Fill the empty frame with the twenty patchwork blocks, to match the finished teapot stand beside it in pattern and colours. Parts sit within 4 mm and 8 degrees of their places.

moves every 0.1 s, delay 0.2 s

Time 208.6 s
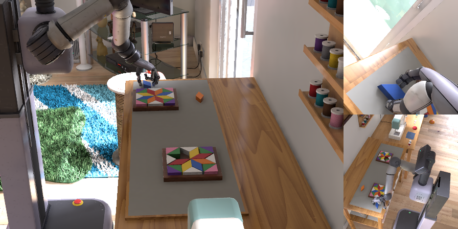C526 R476703735500600500600500509036t513515604i520564605m505564605r492534555e454603683

Rt500504500i500495500
Rt500504500i500495500m500495500
Rt500499500i500499500m500498500
Rt500504499i500498499
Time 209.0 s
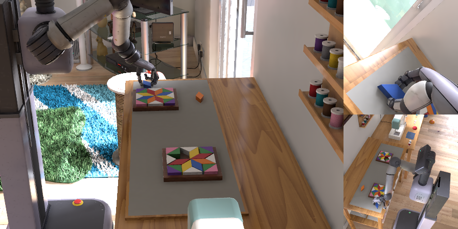C526 R476703735500600500600500509027t513519604i520558606m505559605r492534555e454603683

Rt500506499i500497499r500500498
R500499500t500508498i500496499m500498499
R500496500t500507499m500497499r500500497
R500492500
R499485500t501506499r500500498
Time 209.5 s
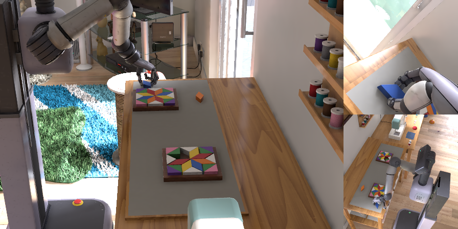C526 R476703735500600500600500509026t513519604i520557605m505558605r492534554e454603683

R499479498r500500498
R502476488
R506476476
R511481459501500501500r500501499
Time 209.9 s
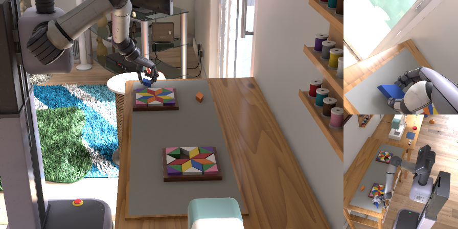C526 R476699735500600500600500509025t513519604i520557605m506558605r492534551e454600681

R516487446502501501500
R519492437
R520495433502501502500
R519496430502501502500
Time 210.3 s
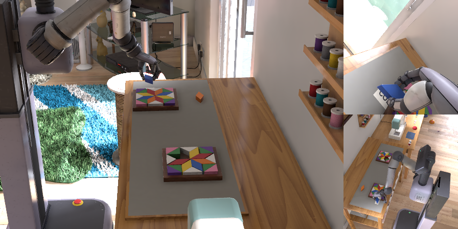C526 R479693725500600501600500509025t513519604i520557605m506558605r492535550e452594670

R515496427
R512496426502501501500
R510497425502501501500
R511498427502501501500e473502435
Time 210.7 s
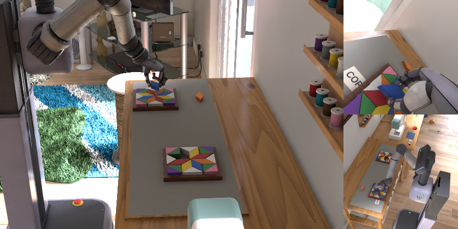C526 R485691704498600503600502508025t513519604i520557605m506558605r492535550e451591651

R512498428502500501500e470504441
R514499429502500501500
R515499429502501501500
R516499429502501501500
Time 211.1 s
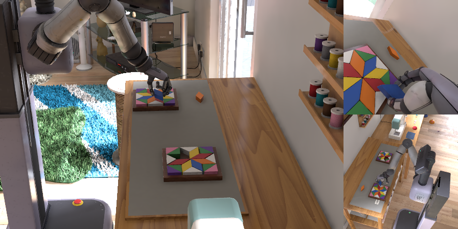C526 R489691680497600506600502507025t513519604i520557605m506558605r492535550e443591631

R516499430502501502500
R516499429502501501500
R516500429502501501500
R517500428502501501500
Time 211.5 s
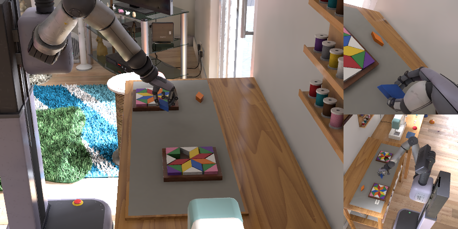C526 R494691658496600508600504507025t513519604i520557605m506558605r492535550e434591620

R517501428
R517501429501501501500
R516501429502501501500e517509505
R516501429t502507499e520514502
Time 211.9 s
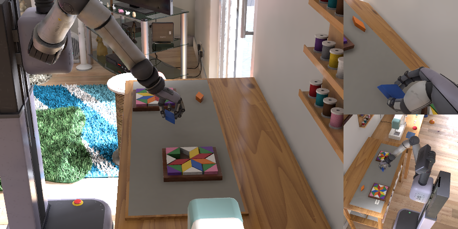C526 R500691636495599511600505506025t513519604i520557605m506558605r492535550e432589621

R516501429502501501500
R516502432
R514503437501501501500
R511504448
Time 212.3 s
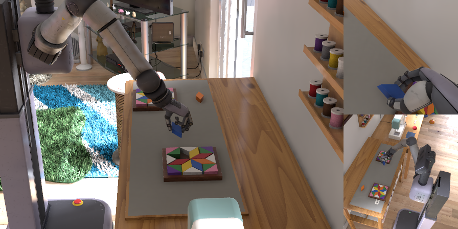C526 R505692614493599514600506505025t514519604i521557605m506558605r492535550e438593622

R508505461501500500500
R504504477
hold
hold
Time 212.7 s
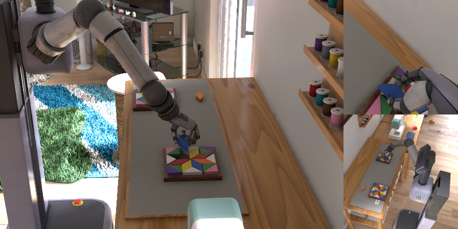C526 R510693596492599515600507505025t514519605i521557605m506557605r492535550e443601619

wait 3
Rt500506499i499496499
hold
R500498502
hold
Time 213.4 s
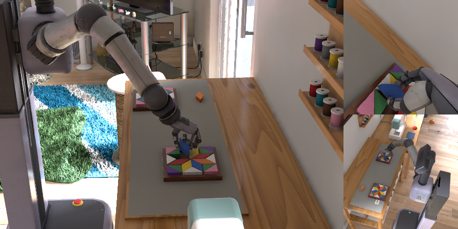C526 R510694593493599515600506505025t514519605i520557605m506557605r492535550e444603617

hold
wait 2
R499504500
R499509500500499501500
R500509497
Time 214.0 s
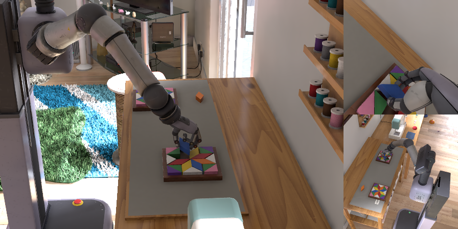C526 R510694594493599515600506505025t514519605i520557605m506557605r492535550e444603618

R502506494
R501503495498500499500
R500501498496500498500
R499501502492500496500
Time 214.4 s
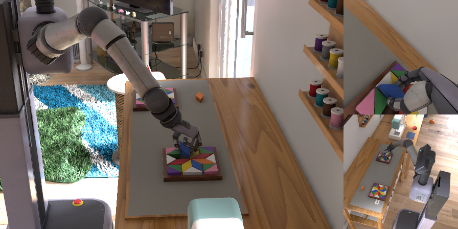C526 R511696592492598515600507506025t514519605i520557605m506557605r492535550e445605617

R498502504489500494500
R498502505488500494500t499506499
R497502505489500495500
R498501504
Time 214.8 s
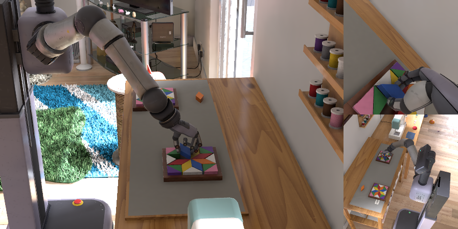C526 R511697592496600507600503506025t514519605i520557605m506557605r492535550e443605616

R498501503
hold
R500500502
hold
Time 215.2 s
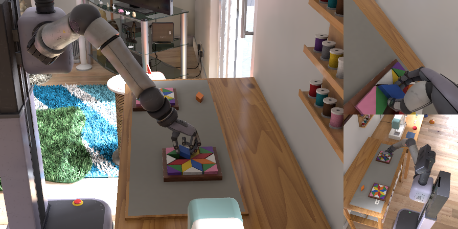C526 R510698593500600500600500506025t513519605i520557605m506557605r492535550e440603614

hold
hold
Rt501503500i500499500m500498500
Rt501500500i500500501m500499500
R499499501t500498500i500502500m500502500
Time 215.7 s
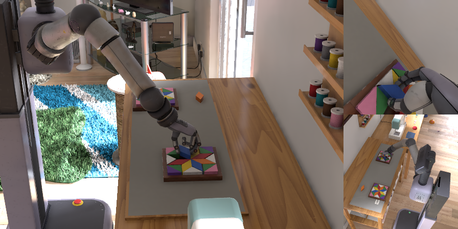C526 R511698593500600499600500505025t512519605i520557605m506557605r492535550e440603614

R499498501t500497500i500503500m500503500
R499497501t500496500i500504500m500505500
R499494501t500494500i500507500m500508500r500500501
R499490501t500496500i500506500m500506500r500499503
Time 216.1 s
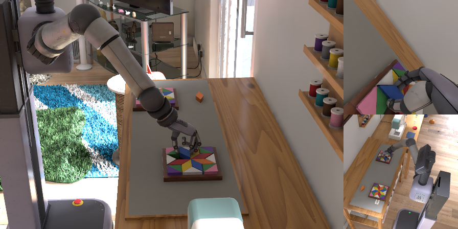C526 R510698593500600500600500505030t513517605i520559606m506560605r492535550e440603614

R500487502r500499504
R502488512500499500500r500499504
R504492526500497500500i500501500r500500503e502490511
R506495545500495500500e503489514
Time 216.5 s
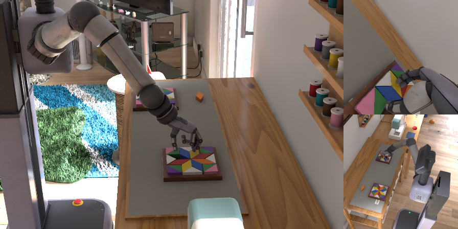C526 R510695593500600500600500505041t513512605i520566606m506566606r492534553e439601615

R508496559500493500500e504488516
R510495569500492500500e505488518
R510495573500492500500e507489520
R510495575500491500500
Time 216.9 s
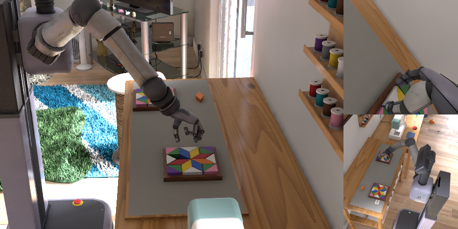C526 R513694606500600500599500511042t513512605i520566606m506566606r492534555e440598619

R510496576500491500500
R510497576500491500500
R510497576500492500500
R510498575500492500500
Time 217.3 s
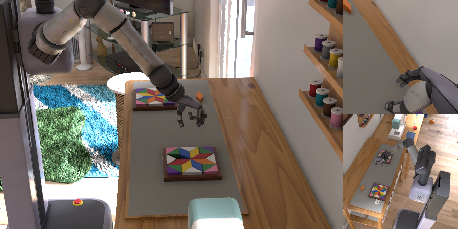C526 R516692629500600499598500520042t513512605i520566606m506566606r492534555e442595625

R511499575501492500500
R510500575501491500500
R511500576501491500500
R510501576500491500500
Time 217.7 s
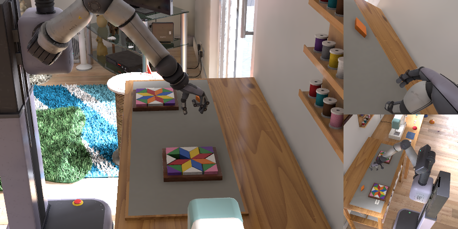C526 R519692652500600499596500528042t513512605i520566606m506566606r492534555e447593635

R510502576500492499500
R510502576500492499500
R510503575501492500500
R510503572501492500500e507511563
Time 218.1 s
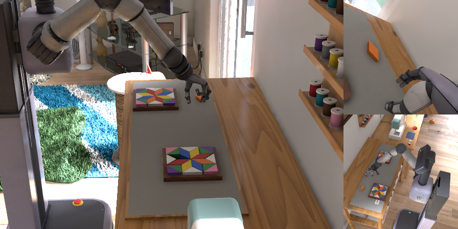C526 R523693675500600499593500537042t513512605i520566606m506566606r492534555e452594649

R509505568501492500500
R507506556500493499500
R505507542500495499500
R503506526
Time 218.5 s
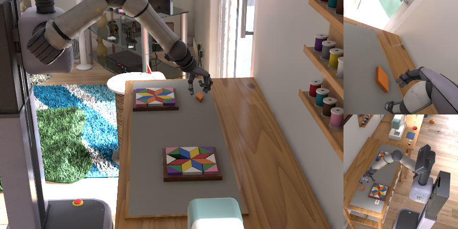C526 R526694697500600500589500545042t513512605i520566606m506566606r492534555e455597668

R501503513
hold
hold
hold
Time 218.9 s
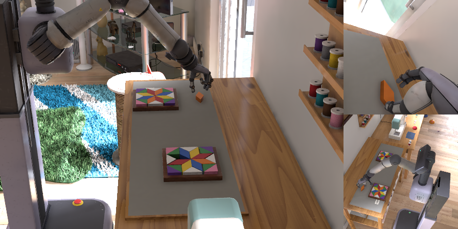C526 R527696706500600500588500548042t513512605i520566606m506566606r492534555e455601677

hold
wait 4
R499506499500502500500
R499513499500505500500
R499518499
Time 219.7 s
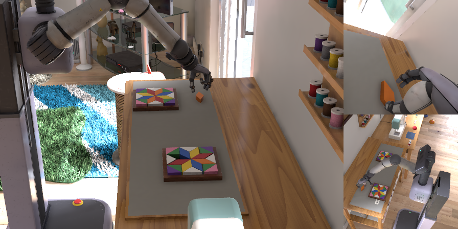C526 R527696706500600500588500548042t513512605i520566606m506566606r492534555e456601677

R499517499
R499512500
R499507500500501500500
hold
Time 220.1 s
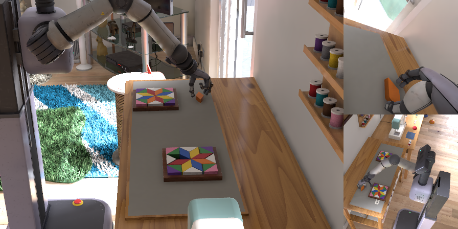C526 R527701705500600500590500544042t513512605i520566606m506566606r492534555e458604675

hold
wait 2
Rt500505500i500495500m500495500
hold
Rt500506500i500494500m500494500
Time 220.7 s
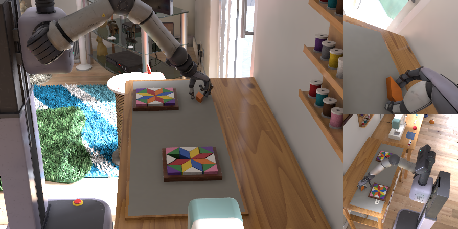C526 R527703705500600500590500543042t513512605i520566606m506566606r492534555e459605674

Rt500505500i500494500m500494500
Rt500505500i500494500m500494500
Rt500505500i500494500m500494500
Rt500502499i500498499m500499499
